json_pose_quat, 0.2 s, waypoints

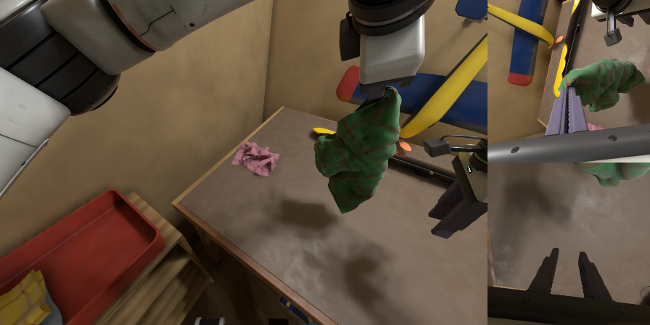R 313 -436 956, -11 -17 -98, 84 -54 0, 37. L 456 -239 1191, 48 -56 -67, -77 10 -63, 3. Base. Head 0 45. Camera 151 0 1306, 71 0 -71, 0 -100 0
{"right": {"position": [0.313, -0.436, 0.956], "rotation": [0.051, 0.873, 0.477, -0.089], "gripper": 0.037}, "left": {"position": [0.456, -0.239, 1.191], "rotation": [0.032, -0.537, 0.740, -0.404], "gripper": 0.003}, "base": [0.000, 0.000, 0.000], "head": [0.002, 0.786]}

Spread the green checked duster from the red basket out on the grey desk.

{"left": {"rotation": [0.033, -0.541, 0.739, -0.401], "gripper": 0.005}, "head": [0.005, 0.785]}
